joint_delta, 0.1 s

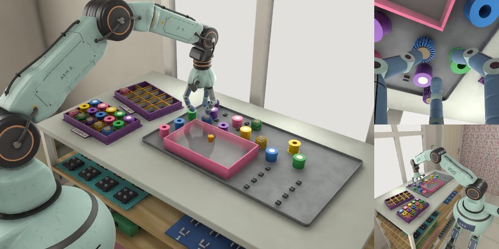R joints 94 54 63 10 64 -90, -61 -648 67, 1 0 -100, 99 -15 1, 43, tips 0 -29 146, 26 15 147, -26 15 147. Torso joints 266. Base. Camera -846 297 737, 57 -64 -52, -75 -66 -2

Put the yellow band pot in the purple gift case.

R545526460495519460499t500501500i500500500m500500500
